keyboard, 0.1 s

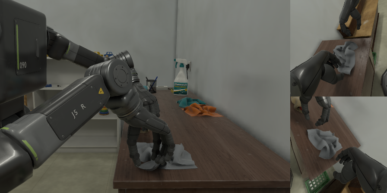R 7 247 520, -1 100 0, 83 1 56, 36, tips 13 21 123, 23 74 127, 3 71 126, -12 71 122, -28 74 109. L -12 230 726, -1 100 0, -77 -1 64, 24, tips 15 -27 124, 21 -66 125, 4 -66 125, -12 -67 121, -28 -69 109. Base. Camera 1108, 0 18 98, 100 -1 0

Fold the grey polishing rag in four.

R> d1 w7 e2 L> x1
